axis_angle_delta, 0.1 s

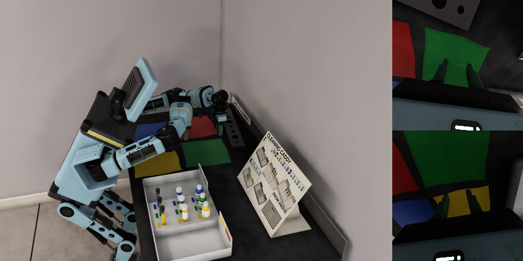R 449 131 139, 0 2 -100, 24 -97 -2, 40. L 639 177 137, 0 0 -100, 23 -97 0, 42. Base. Camera 510 -1557 1216, 0 85 -53, 100 -1 -2

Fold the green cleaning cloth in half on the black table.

right position: 0.5 0.6 -2.7; rotation: -0.01 0.01 -1.00 1.5; gripper: 4.3
left position: 0.3 0.2 -2.8; rotation: 0.00 0.00 -1.00 1.0
base: 0.0 0.0 0.0
